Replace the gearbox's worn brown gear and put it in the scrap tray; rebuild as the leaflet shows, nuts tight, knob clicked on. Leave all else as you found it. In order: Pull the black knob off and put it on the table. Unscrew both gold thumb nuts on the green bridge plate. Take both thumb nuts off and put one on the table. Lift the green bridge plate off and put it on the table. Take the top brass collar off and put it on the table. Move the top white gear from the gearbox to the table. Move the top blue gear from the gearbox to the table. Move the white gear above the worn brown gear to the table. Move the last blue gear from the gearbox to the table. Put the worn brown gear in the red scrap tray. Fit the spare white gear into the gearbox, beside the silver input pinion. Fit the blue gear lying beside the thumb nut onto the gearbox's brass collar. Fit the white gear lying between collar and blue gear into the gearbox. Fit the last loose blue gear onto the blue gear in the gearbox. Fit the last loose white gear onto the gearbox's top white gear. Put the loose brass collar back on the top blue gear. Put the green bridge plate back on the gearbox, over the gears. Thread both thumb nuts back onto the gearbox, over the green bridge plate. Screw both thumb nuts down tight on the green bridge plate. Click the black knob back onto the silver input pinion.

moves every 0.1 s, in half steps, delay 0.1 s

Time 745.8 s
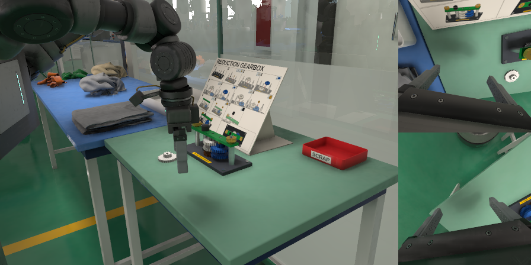C519 R489574413500600500486500599110e443490374 L471573542500600500514500401110e417489569

hold
R500496500 L500496500
R500488500e500488500 L500488500e500488500
R500476500e500476500 L500476500e500476500
R500466500e500466500 L500464500e500464500
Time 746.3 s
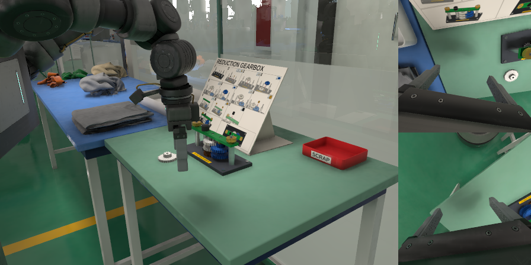C519 R489572413500600500486500599110e443489374 L472571542500600500514500401110e417488569

R498456499e500458500 L498456499e500458500
R498446499e497452501 L498446499e498452499
R500448500e497454501 L500448500e498454499
R500454500e499456502 L500454500e498456499
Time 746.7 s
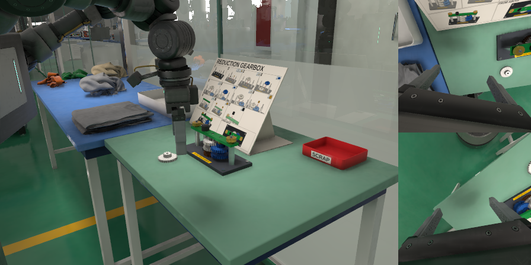C519 R489562413500600500486500599110e443480374 L471561542500600500514500401110e417480569

R500458500e500458500 L500460500e500458500
R500462500e500460500 L500462500e502460501
R500460500e500460500 L500460500e500460500
R498460499e500460500 L500460500e500460500
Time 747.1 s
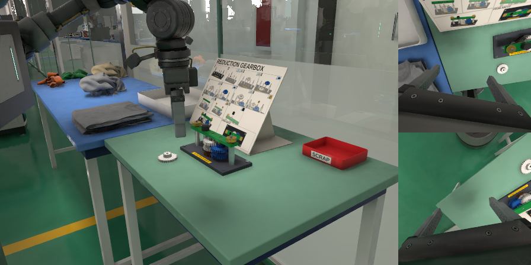C519 R489554413500600500486500599110e442471374 L471552542500600500514500401110e417471568

R497458501e500460500 L500460500e500460500
R500460500e500460500 L500460500e500460500
R500460500e500460500 L500460500e500460500
R500460500e500460500 L500460500e499460502
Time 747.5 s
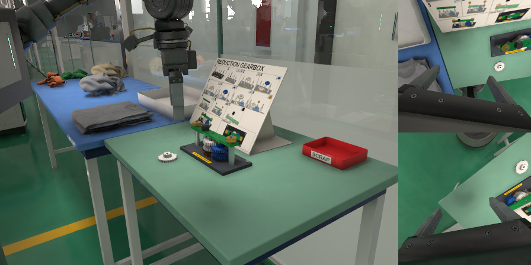C519 R489545413500600500486500599110e442463374 L472543542500600500514500401110e417462568

R500460500e500460500 L498460499e499460502
R500460500e500460500 L497460501e499460502
R500460500e500460500 L499460502e500460500
R500460500e500460500 L500460500e500460500
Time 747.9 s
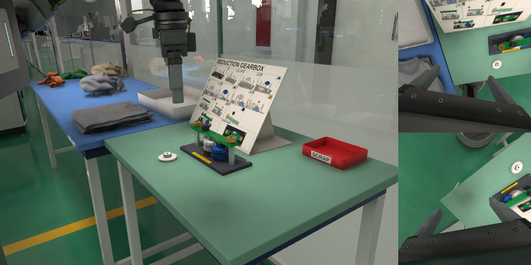C519 R489536413500600500486500599110e442454374 L471535542500600500514500401110e417453569

R500460500e500460500 L500460500e500460500
R498464499e501462498 L500464500e502462501
R498470499e503464497 L500470500e504464502
R500482500e503478499 L500482500e504478502
